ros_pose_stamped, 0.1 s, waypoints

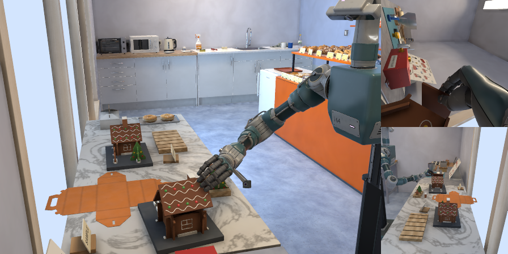R 566 44 156, 83 45 -32, -18 77 61, 1, tips 15 39 125, 21 55 127, 5 54 126, -12 50 122, -27 50 109. Base. Camera 817 967 630, -21 -93 -29, -97 23 -2
pose: {position: {x: 0.5663, y: 0.0440, z: 0.1558}, orientation: {x: 0.086, y: 0.808, z: 0.329, w: 0.482}}
gripper: {position: 0.0007}
thumb: {thumb_x: 0.0152, thumb_y: 0.0389, thumb_z: 0.1250}
index: {index_x: 0.0206, index_y: 0.0555, index_z: 0.1265}
middle: {middle_x: 0.0045, middle_y: 0.0537, middle_z: 0.1255}
ring: {ring_x: -0.0124, ring_y: 0.0498, ring_z: 0.1219}
little: {little_x: -0.0272, little_y: 0.0500, little_z: 0.1092}
base: {forward: 0.0000, left: 0.0000, turn_left: 0.000}

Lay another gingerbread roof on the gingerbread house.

pose: {position: {x: 0.5658, y: 0.0420, z: 0.1517}, orientation: {x: 0.085, y: 0.809, z: 0.327, w: 0.482}}
gripper: {position: 0.0000}
thumb: {thumb_x: 0.0129, thumb_y: 0.0605, thumb_z: 0.1162}
index: {index_x: 0.0200, index_y: 0.0407, index_z: 0.1208}
middle: {middle_x: 0.0038, middle_y: 0.0516, middle_z: 0.1248}
ring: {ring_x: -0.0122, ring_y: 0.0454, ring_z: 0.1196}
base: {forward: 0.0000, left: 0.0006, turn_left: 0.000}
